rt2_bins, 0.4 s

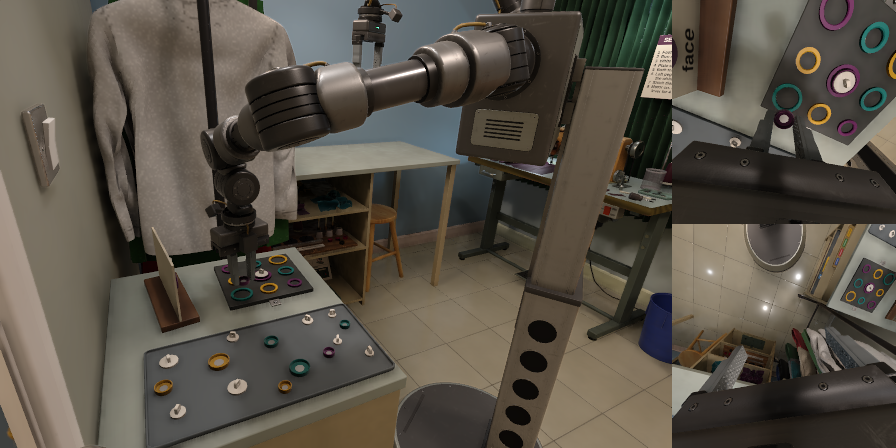R 456 -24 488, 0 0 -100, 0 100 0, 110. L 470 486 69, 0 0 -100, -32 -95 0, 27. Base. Camera -74 1021 504, 47 -80 -38, -85 -52 3

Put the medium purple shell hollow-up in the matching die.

0 128 128 128 128 128 128 0 184 93 128 128 128 136 203 128 128 128
